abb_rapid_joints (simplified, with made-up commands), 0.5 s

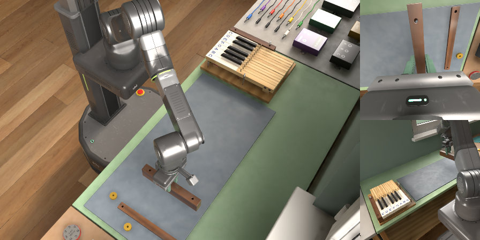R joints 29 54 59 0 66 -29, 580 -367 120, 0 -1 -100, 0 -100 1, 26. Torso joints 405. Base. Camera 918 -766 1258, -33 45 -83, 81 59 -1
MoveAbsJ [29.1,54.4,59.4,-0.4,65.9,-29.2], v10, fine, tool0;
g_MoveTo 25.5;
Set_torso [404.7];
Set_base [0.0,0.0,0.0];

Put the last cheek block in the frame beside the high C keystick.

MoveAbsJ [22.7,45.0,72.0,-0.4,62.9,-22.8], v200, fine, tool0;
g_MoveTo 0.4;
